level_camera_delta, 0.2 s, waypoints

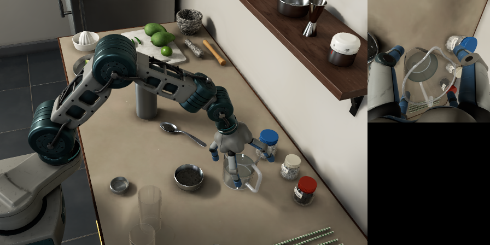R 212 880 813, 38 91 13, 90 -33 -29, 155, tips 0 -87 158, 87 0 158, 0 87 158, -87 0 158. Camera 990, 3 67 74, 100 -4 0

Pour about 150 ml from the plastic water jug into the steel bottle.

R502510501500500500484t500509500i491500500m500491500r509500500
